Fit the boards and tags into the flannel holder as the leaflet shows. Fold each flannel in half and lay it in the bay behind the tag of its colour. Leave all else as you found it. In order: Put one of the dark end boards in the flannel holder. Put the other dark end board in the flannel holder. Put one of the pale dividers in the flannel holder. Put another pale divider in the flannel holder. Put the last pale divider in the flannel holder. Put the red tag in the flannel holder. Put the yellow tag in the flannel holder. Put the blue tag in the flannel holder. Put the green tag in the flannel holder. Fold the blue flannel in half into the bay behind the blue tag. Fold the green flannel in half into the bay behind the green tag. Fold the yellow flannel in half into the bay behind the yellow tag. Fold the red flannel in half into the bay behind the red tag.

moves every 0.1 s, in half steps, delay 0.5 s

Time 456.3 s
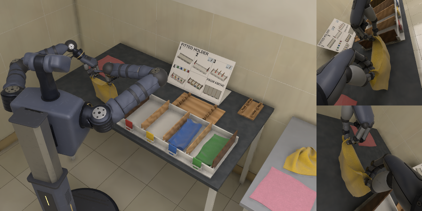C541 R433778625500600507493493600001t516540622i523556624m506556623r490543556l478541551e503716554 L404778645507600499401507514000t516460623i523445625m506447623r490457556l478458551e310746614

R451472488500514500500 L464472501500514500500
R451472488500514500500e451464522 L464472500500512500500
R451470488500512500500 L464472500500514500500
R451470488500512500500 L462472499500514500500
R451472488500514500500 L462472499500514500500
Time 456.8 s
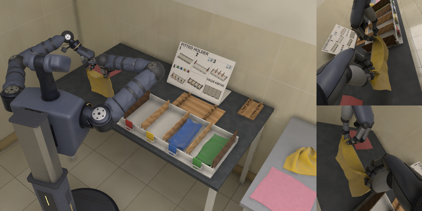C541 R426767624500600507500493600001t516540622i523556624m506556623r490543556l478541551e497709558 L399767645507600499403507521000t516460623i523445625m506447623r490457556l478458551e308741614

R451474488500514500500 L464472500498514502500
R453472488500512500500 L466472502498512502500
R457474489498512500500 L468474500500512500500e492480497
R461476491500512500500 L470478500500510500500e492482497
R465482492500510500500 L474480499500510500500
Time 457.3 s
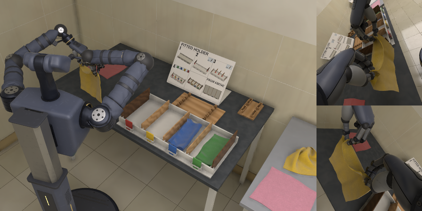C541 R412759621501600508513492599001t516540622i523556624m506556623r490543556l478541551e484701564 L388759646507600498406508534000t516460623i523445625m506447623r490457556l478458551e305739613

R473484493500506500500 L478484499500508502500
R478484495500506500500 L484486500500506502500
R484490496 L490490499500504500500
R488494497500504500500 L492492499500504500500
R492496497 L494496501
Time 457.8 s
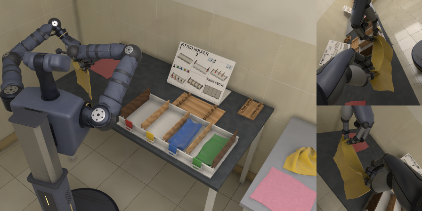C541 R399752617502600507526492596001t516540622i523556624m506556623r490543556l478541551e468693568 L378752646507600496411508545000t517460623i523444625m506447623r490457556l478458551e302735612

R498498500
hold
hold
hold
L500500498
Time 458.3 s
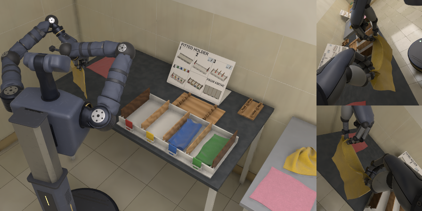C541 R394749616502600507531493595001t516541622i523556624m506556623r490543556l478541551e463691569 L374749646506600496414508550000t517460623i523444625m506447623r490457556l478458551e302734612

L500498496
hold
hold
hold
hold
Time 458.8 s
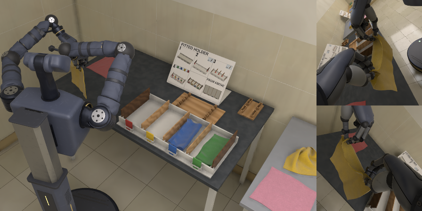C541 R394748616502600507531493595001t516541622i523556624m506556623r490543556l478541551e463691569 L374749646506600496414507550000t517460623i523444625m506447623r490457556l478458551e302734612

B506500500
B519500500
B533500500
B544500500
B552500500
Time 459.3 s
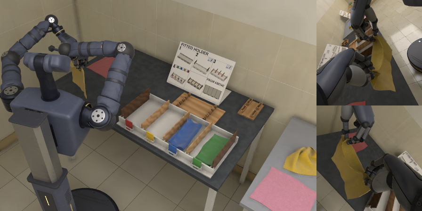C541 R394748616502600507531493595001t516541622i523556624m506556623r490543556l478541551e463691569 L374748645506600496414507550000t517460623i523444625m506447623r490457556l478458551e302734612

B556500501
B554500501
B547500501
B537500500
B523500500
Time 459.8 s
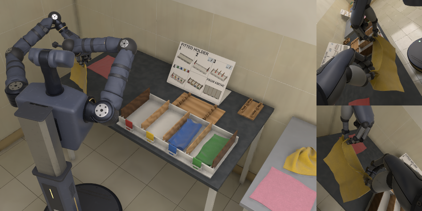C541 R398748632502600507531492595001t516541622i523556624m506556623r490543556l478541551e468691587 L378748661506600496414507550000t517460623i523444625m506447623r490457556l478458551e307734630

B509500499
B501500495
B499500487
B499500477
R505502505 B500500469
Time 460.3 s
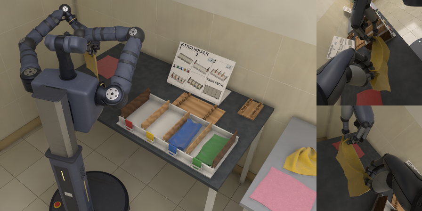C541 R405749657502600507531493595001t516541622i523556624m506556623r490543556l478541551e474691610 L385749686506600496414508550000t517460623i523444625m506447623r490457556l478458551e313734652

L505504505 B500500461
L504500499 B500500454
B500500447
B500500441
R502500498 L502500500 B500500435
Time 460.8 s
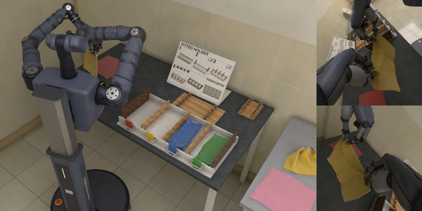C541 R410748656503600507535492593001t516541622i523556624m506556623r490543556l478541551e478691605 L392748686506600496416508554000t517460623i523444625m506447623r490457556l478458551e320734657

Lm500504498 B500500430
B500500426
B500500423
L500498496 B500500421
R500500498 B500500420
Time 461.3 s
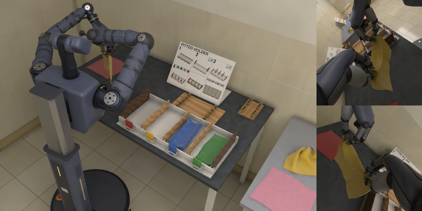C541 R433748651504600506553493584001t515541622i523556624m506556623r490543556l478541551e490691585 L421748684505600495428507569000t517459623i523444625m506447623r490457556l478458551e346734670

B500500420
B500500420
B500500422
B500500425
B500500428
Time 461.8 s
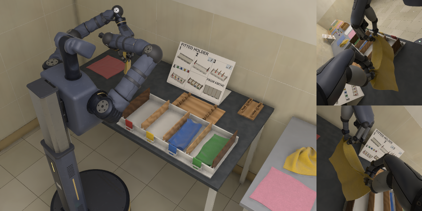C541 R460748637505600505573493567001t515541622i523556624m506556623r490543556l478541551e497691561 L457748672503600493449507586000t517459623i523444625m506447623r490457556l478458551e377734678

Rt502512496 B500500433
B500500438
Rm500495498 B500500444
Rt502512495 L498500502 B500500451
B500500459
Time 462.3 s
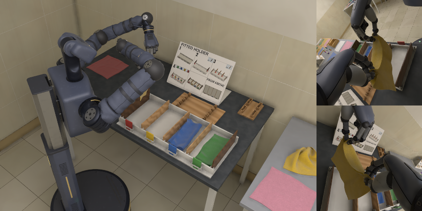C541 R486749610507600503591493540001t515541622i523556624m506557623r490543556l478541551e496691524 L495748644501600493480507598000t518459623i523444625m506447623r490457556l478458551e426734675

R498498502 B500500466
B500500474
B500500483
R500500504 L498500504 B500500492
hold
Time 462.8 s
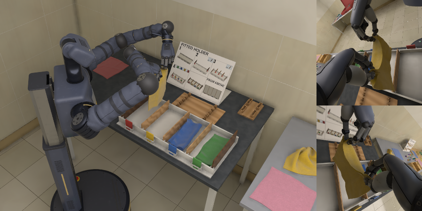C541 R499749588507600502598493519000t515541622i524556624m506557624r490543556l478541551e490691503 L514748620499600493502507600000t518459623i523444625m506448623r490457556l478458551e452734666

hold
hold
hold
hold
hold
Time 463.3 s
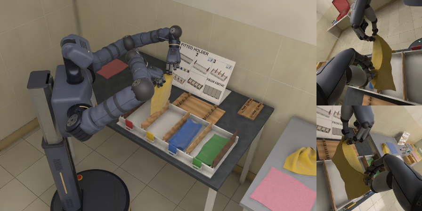C541 R501748581507600501599493512000t515541622i524556624m506557624r490543556l478541551e487691498 L519748611499600493509507599000t518459623i523444625m506448623r490457556l478458551e459734663

hold
hold
hold
hold
hold
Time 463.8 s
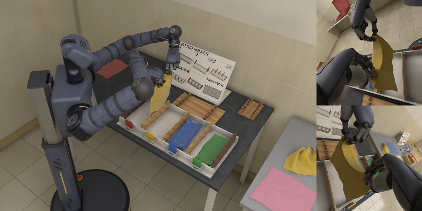C541 R501748581507600501599493512000t515541622i524556624m506557624r490543556l478541551e487691498 L519749611499600493509507599000t518459623i523444625m506448623r490457556l478458551e458734663

hold
hold
hold
hold
hold
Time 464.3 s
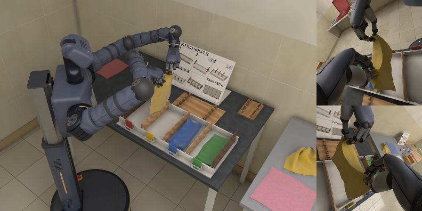C541 R501748581507600501599493512000t515541622i524556624m506557624r490543556l478541551e487691498 L519749611499600493509507599000t518459623i523444625m506448623r490457556l478458551e458734663

hold
hold
hold
hold
hold
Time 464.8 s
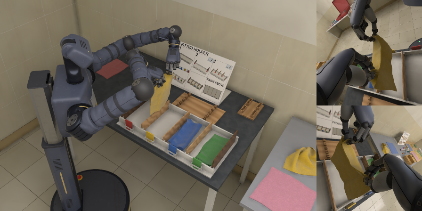C541 R501748581507600501599493512000t515542622i524557624m506557624r490543556l478541551e487691498 L519749611499600493509507599000t518459623i523444625m506448623r490457556l478458551e458734663

hold
hold
hold
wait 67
Rt502512496
hold
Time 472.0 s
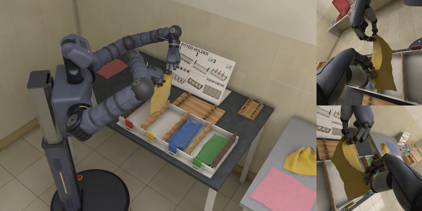C541 R501748581507600501599493512000t515542622i524556624m506557624r490543556l478541551e487691498 L519749611499600493509507599000t518459623i523444625m506448623r490457556l478458551e458734663

hold
Ri499493498
Rt502512495m499494497
hold
Ri498493498m500493497
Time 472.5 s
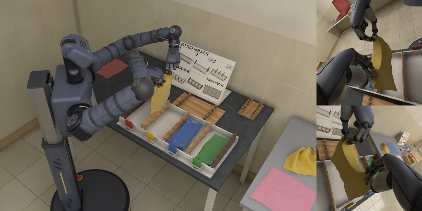C541 R501748581507600501599493512000t515542622i524557624m506557624r490543556l478541551e487691498 L519749611499600493509507599000t518459623i523444625m506448623r490457556l478458551e458734663

hold
Rt502513495
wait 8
R500506500 L500504500
R498512500 L500510500
R498516502 L500516500
R498520502 L502518500
R498526502 L502522500500502500500
R498530502500502500500 L502526498
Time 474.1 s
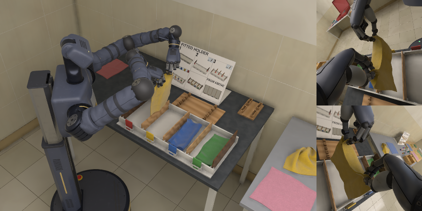C541 R501748581507600501599493512000t515542623i523556625m507557624r490543556l478541551e487691498 L519749611499600493509507599000t518459623i523444625m506448623r490457556l478458551e458734663

R498532502 L502530498
R498536504 L502532498
R498540504 L500534500500502500500
R498540502500502500500 L502536500
R498536502 L502534498
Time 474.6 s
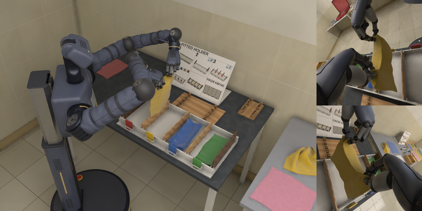C541 R501753582507600501599493512000t514542623i523556625m507557624r490543556l478541551e488693500 L519753612499600493509507599000t518459623i523444625m506448623r490457556l478458551e458736663

R498532504 L500530498
R496528503 L498524502
R494524503 L496522503e495504505
R493522505 L496520503500502498500e491504507
R491520505 L494520503e491508507
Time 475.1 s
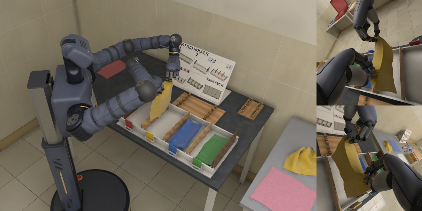C541 R500765582507600501599493510000t514542623i523556625m507557624r490543556l478541551e491698504 L520763611499600493510507599000t518459623i523444625m506448623r490457556l478458551e457742664

R491520505 L493522505e491510507
R491522505 L493522505
R491522507 L493520505
R491520505 L494520503
R494518503 L496518503
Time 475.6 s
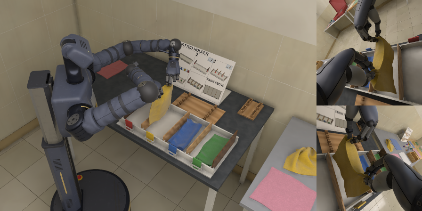C541 R499772584507600501599493510000t514542623i523556625m507557624r490543556l478541551e492701507 L519770612499600493511507599000t518459623i523444625m506448623r490457556l478458551e455744665

R496518501e507520507 L496516501
R498516502e512528503 L498516500
R498516502e512530503 L498518500
R500518500e510528503 L498518500
R500518500e510528501 L500518500
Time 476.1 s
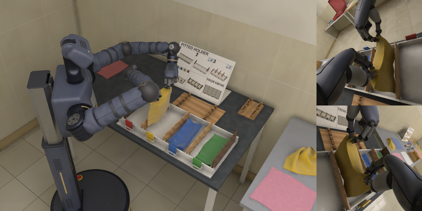C541 R497778585507600501599493510000t514542623i523556625m507557624r490543556l478541551e492704511 L518776613499600493511507599000t518459623i523444625m506448623r490457556l478458551e453747667

R502516498e510528497 L504516499
R505516495e511526493 L507516495
R509516493 L507516493
R509516491 L509516493
R509514493 L509514493
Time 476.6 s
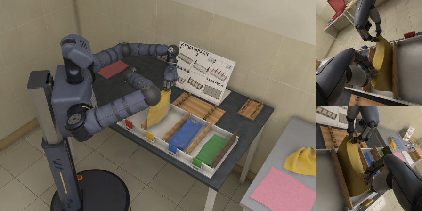C541 R496783586507600501599493510000t514542623i523556625m507557624r490543556l478541551e495712511 L517781613499600493511507599000t518459623i523444625m506448623r490457556l478458551e452749667

R511514493 L509514493
R513516490 L511516491
R516518488 L513516490
R516518488 L516516488
R518518486 L516518488
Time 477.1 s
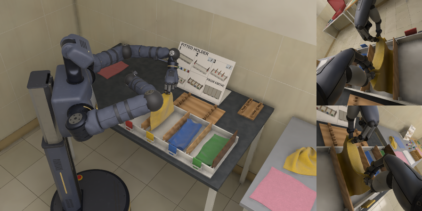C541 R498787584507600501599493510000t514542623i523556625m507557624r490543556l478541551e497716509 L519786612499600493511507599000t518459623i523444625m506448623r490457556l478458551e454751666

R518516486 L514518488
R516516488 L515518490
R516518488 L515516490
R518518486 L516516488
R518518486 L516518488
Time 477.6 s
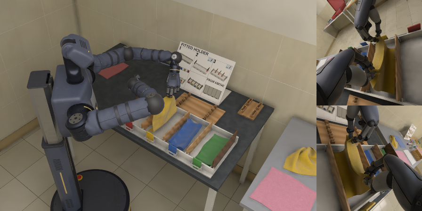C541 R502792581507600501599493510000t514542623i523556625m507557624r490543556l478541551e499719506 L523790609499600493511507599000t518459623i523444625m506448623r490457556l478458551e457753662

R518518488 L516518488
R518518488 L516518488
R516518486 L514518488
R516518486 L513518490
R516518488 L513518490e514500486
